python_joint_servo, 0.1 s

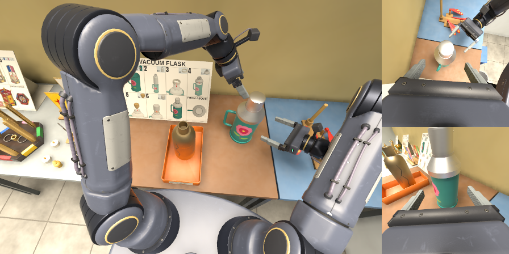R joints 7 56 -39 103 90 87 17, 492 -215 161, 45 85 -28, 88 -47 0, 110. L joints -35 36 -17 83 24 52 111, 523 -52 350, 14 -54 -83, -97 -24 -1, 100. Torso joints 579. Base. Head 13 58. Camera 40 15 798, 52 12 -85, 22 -97 0
right.servo_j([0.126, 0.985, -0.673, 1.793, 1.577, 1.524, 0.297])
right.gripper.move(0.110)
left.servo_j([-0.606, 0.628, -0.292, 1.453, 0.416, 0.902, 1.940])
left.gripper.move(0.100)
torso.move(0.579)
base.move(0.000, 0.000, 0.000)
head.move(0.226, 1.012)

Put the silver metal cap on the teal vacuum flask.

right.servo_j([0.125, 0.940, -0.690, 1.807, 1.543, 1.536, 0.320])
left.servo_j([-0.584, 0.582, -0.300, 1.483, 0.408, 0.927, 1.914])
head.move(0.223, 1.009)
